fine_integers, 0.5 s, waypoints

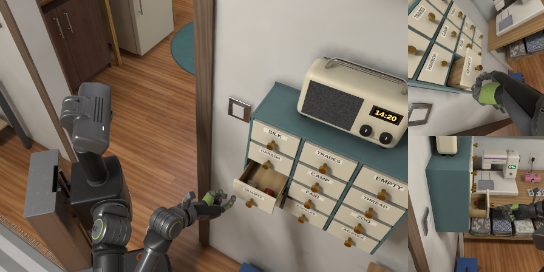R 395 -132 1214, 43 89 -14, 70 -43 -57, 0, tips 33 71 87, 30 104 107, 6 47 62, -12 43 57, -27 42 53. Camera 231 -681 2103, 15 65 -75, 98 -22 0
39503,-13192,121427,-17697,-4547,-10240,0,3319,7076,8716,3019,10401,10688,579,4690,6192,-1192,4337,5717,-2662,4242,5348

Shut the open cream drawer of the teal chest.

41365,-11319,121414,-17700,-4543,-10238,0,3311,7102,8714,3015,10382,10695,579,4653,6186,-1204,4341,5796,-2660,4243,5340
